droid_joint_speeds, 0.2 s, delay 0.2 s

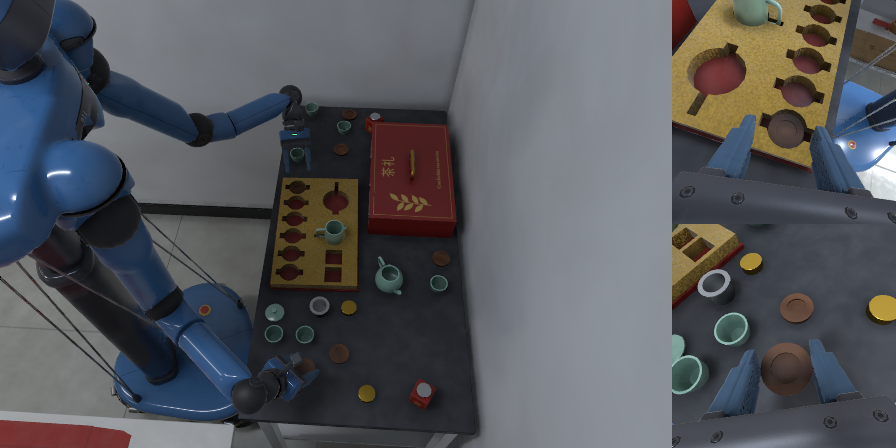R joints 66 -8 105 45 -96 94, 347 -425 77, 63 31 -71, 44 -90 -1, 52. L joints 14 28 61 40 -108 68, 545 192 95, -17 -67 -72, -97 24 0, 58. Torso joints 737. Base. Camera 275 -839 1313, 20 53 -82, 93 -37 -1

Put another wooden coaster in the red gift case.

[-0.69, -0.12, 0.37, -0.03, 0.02, 0.41, 0.55, 0.23, -0.03, 0.27, 0.09, 0.16, 0.52, 0.28, 0.000, 0.000, 0.000, 0.00]
